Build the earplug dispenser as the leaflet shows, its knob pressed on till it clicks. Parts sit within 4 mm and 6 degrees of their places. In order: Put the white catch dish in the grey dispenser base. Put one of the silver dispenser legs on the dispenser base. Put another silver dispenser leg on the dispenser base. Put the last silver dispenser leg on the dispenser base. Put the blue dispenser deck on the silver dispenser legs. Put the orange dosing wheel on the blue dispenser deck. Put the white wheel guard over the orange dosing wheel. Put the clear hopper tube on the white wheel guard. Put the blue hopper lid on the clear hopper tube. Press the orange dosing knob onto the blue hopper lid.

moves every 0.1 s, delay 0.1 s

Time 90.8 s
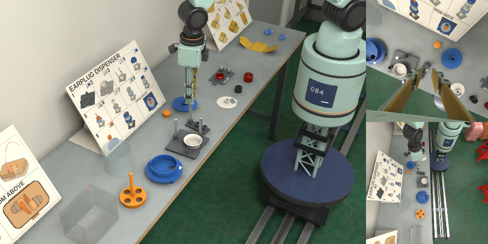C538 R507747607500600500524501597034e566563631

R500501500
R500507500
R500514500
R500523500
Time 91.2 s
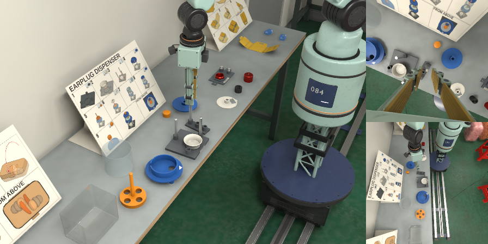C538 R507749607500600500524500597034e565564631

R500526500
R501522500
R500514500
hold
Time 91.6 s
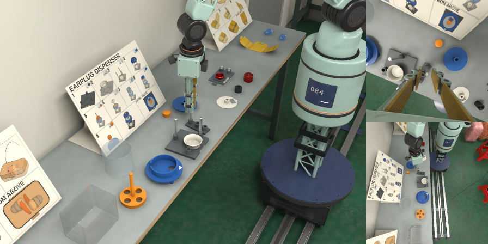C538 R507759607500600500524500597034e559570628

R500502500
hold
R500500500500500500466
hold
hold
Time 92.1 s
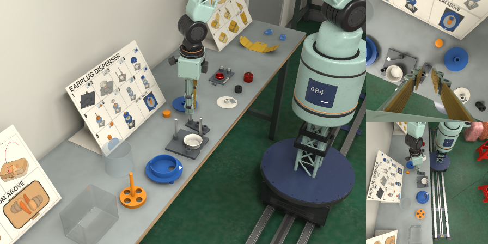C538 R507760607500600500524500597034e558571628

hold
hold
hold
hold
hold
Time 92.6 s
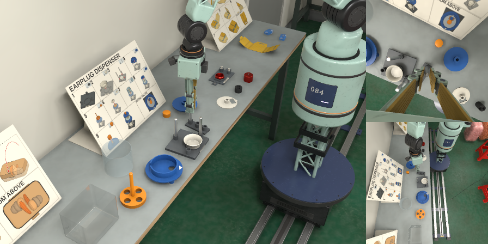C538 R507760607500600500524500597012e558571628

hold
hold
R500493500
R500485500
R500476497
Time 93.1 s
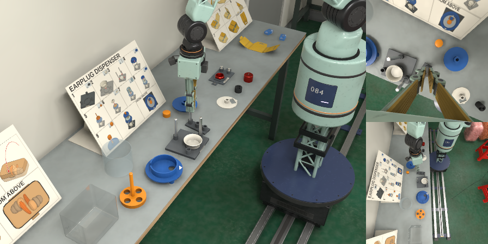C538 R507759607500600500524500597011e559570628

R500472491
R499475475
R498483459
R497492450
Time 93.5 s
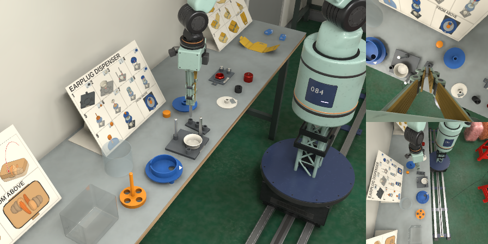C538 R507748603499600500524501597011e565564628

R497497447
R497501446
R497505447
R497509449
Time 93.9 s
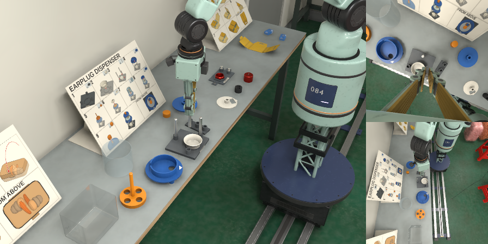C538 R506746581500600502524498597011e567568615

R497511454
R498513467
R499512482
R500508493
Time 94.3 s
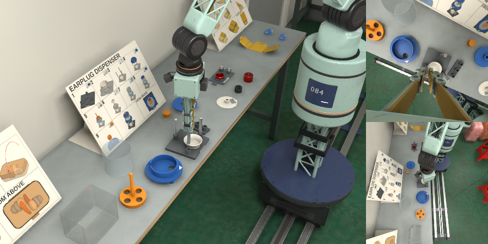C538 R504750563501600502524498597011e566575604

hold
hold
hold
R500503500
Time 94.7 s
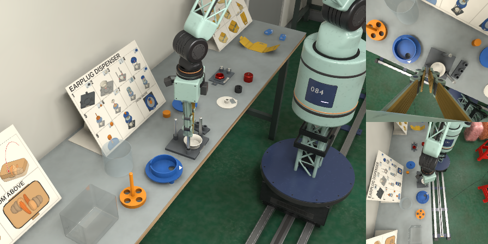C538 R504752561500600500524500597011e566576603

R500506500
R500508500
R500508500
R500509500
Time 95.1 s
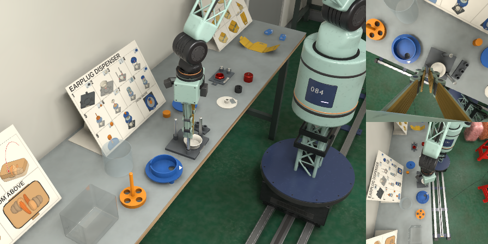C538 R504754561500600500524500597011e565577602

R500510500
R500510500
R500508500
R500505500
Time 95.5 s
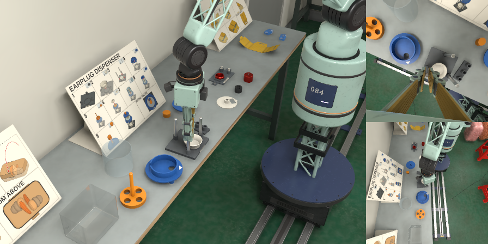C538 R504758561500600500524500597011e563579601

hold
hold
R500502500500500500523
hold
hold
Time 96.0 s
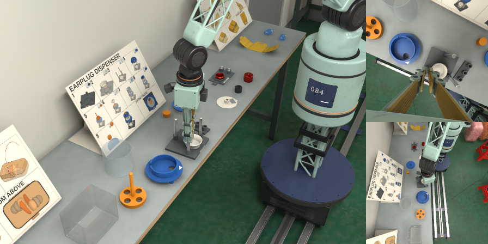C538 R504759561500600500524500597011e563580601

hold
hold
hold
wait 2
R500493500
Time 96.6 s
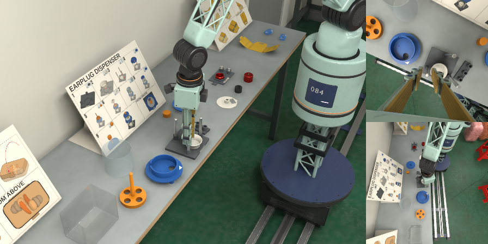C538 R504759561500600500524500597034e563580601

R500484500500500500540
R499470499500500500540
R496461496500500500540
R486465486500500500540
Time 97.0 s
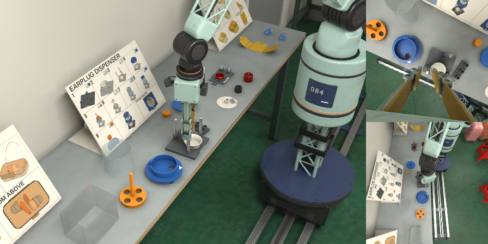C538 R504751560499600500524500597046e565576603

R474477474501500499540
R467497467501500499540
R466512465500500499540
R469526469499500500528
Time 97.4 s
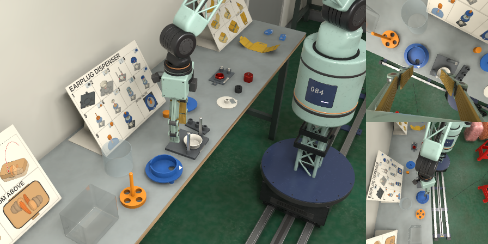C538 R493743550500600501524499597103e565577601

R472537473
R480543481
R487544487
R493535493
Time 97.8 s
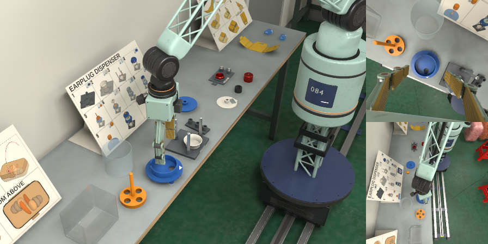C538 R483758540502600501524498597124e555594592

R497523498
R499511500
hold
hold
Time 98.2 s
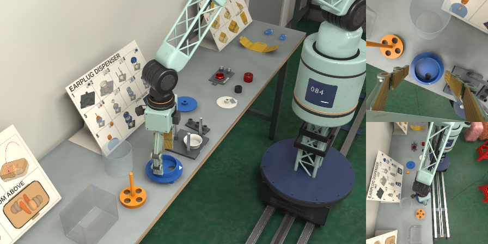C538 R482766539501600500524500597124e552602589

hold
R500509500
R500516501
R500519501
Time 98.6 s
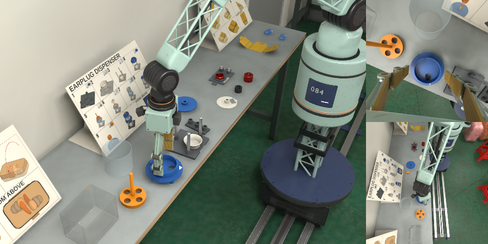C538 R482768539500600500524500597123e551602589

R500514500
R500507499
R500503500
hold
